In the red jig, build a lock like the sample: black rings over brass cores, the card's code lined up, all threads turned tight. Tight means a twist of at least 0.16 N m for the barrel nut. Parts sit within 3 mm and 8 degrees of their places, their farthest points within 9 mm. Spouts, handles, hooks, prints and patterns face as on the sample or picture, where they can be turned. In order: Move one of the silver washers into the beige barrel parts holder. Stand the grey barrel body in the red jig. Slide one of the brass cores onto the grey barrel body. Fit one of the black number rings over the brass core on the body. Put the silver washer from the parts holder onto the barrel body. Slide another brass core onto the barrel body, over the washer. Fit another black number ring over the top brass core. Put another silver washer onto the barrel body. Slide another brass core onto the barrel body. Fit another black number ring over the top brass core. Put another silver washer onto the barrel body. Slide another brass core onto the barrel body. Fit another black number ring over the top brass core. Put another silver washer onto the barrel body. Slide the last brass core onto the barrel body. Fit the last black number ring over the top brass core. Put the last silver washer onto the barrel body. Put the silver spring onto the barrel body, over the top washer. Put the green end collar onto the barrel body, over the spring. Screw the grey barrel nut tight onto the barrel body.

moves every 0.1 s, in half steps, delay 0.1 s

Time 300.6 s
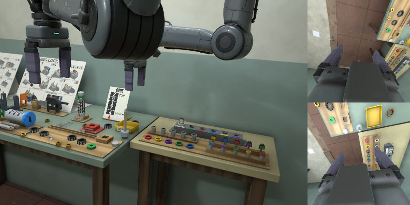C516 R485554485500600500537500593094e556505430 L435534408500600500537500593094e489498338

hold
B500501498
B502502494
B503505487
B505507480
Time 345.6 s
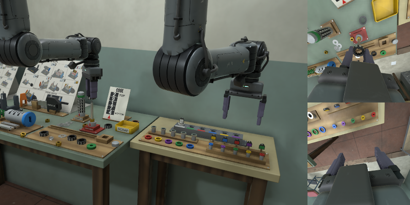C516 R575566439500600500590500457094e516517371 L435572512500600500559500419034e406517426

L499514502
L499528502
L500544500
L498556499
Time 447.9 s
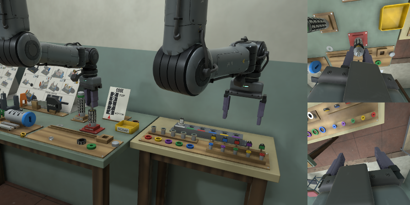C516 R575566439500600500590500457094e516517371 L435584512504600503579498438031e406517425

L500516500
hold
hold
hold
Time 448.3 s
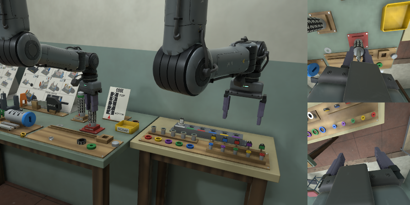C516 R575566439500600500590500457094e516517371 L435588512504600503579498438031e406517426

hold
hold
hold
L496488495
L486478488500498500500
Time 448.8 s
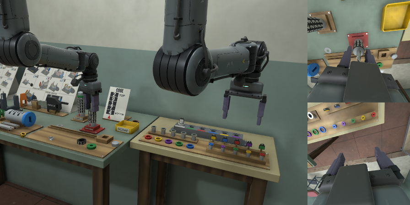C516 R575566439500600500590500457094e516517371 L435588512504600503579498438043e406517425

L464478473501486503500
L440482458500470504491
L429488455501448507500
L427494458504430509500
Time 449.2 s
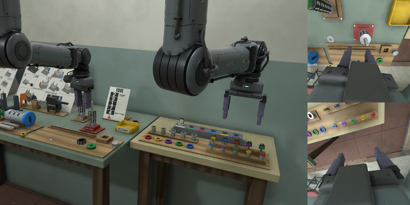C516 R575566439500600500590500457094e516517371 L425583505502600504588500453043e403517418

L427498463506422510500
L427502463508420511500
L428506465511422510500
L428510465512422508500
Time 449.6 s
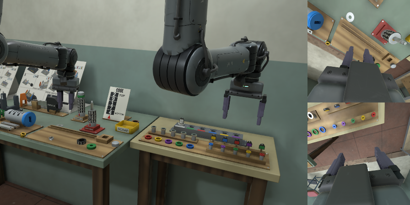C516 R575566439500600500590500457094e516517371 L409583497491599507599509511034e392515407

L427512467514422507500
L428514470517422506500
L428520470519422507500
L430526471521424506500e520496474
